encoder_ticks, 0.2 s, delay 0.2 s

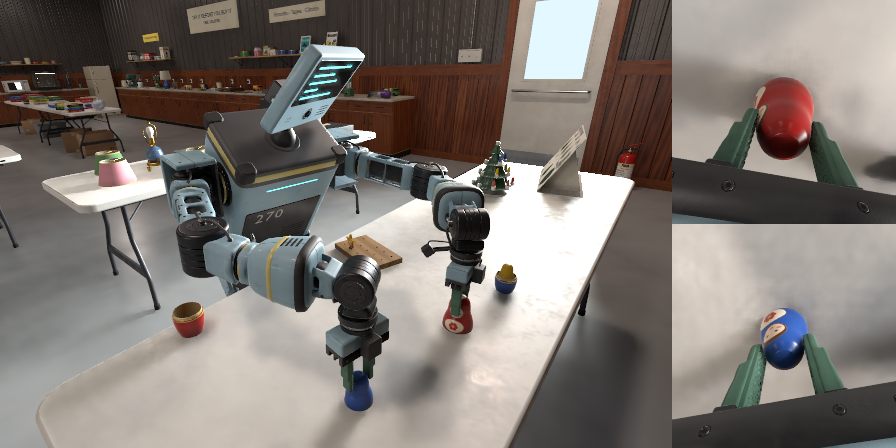R joints 121 20 -91 56 -91 87 -144, 671 -186 55, 0 0 -100, 0 100 0, 38. L joints 119 17 -86 58 -95 90 -122, 660 145 60, 0 0 -100, -30 95 0, 51. Torso joints 302. Base. Camera 1072 -539 598, -73 56 -39, 62 78 -3
3425,2281,1012,2685,1009,3036,405,38,3402,2244,1071,2707,963,3071,660,51,302,0,0,2048

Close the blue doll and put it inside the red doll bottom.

3442,2283,1018,2691,1016,3055,408,28,3422,2246,1078,2712,973,3093,663,41,302,0,0,2048
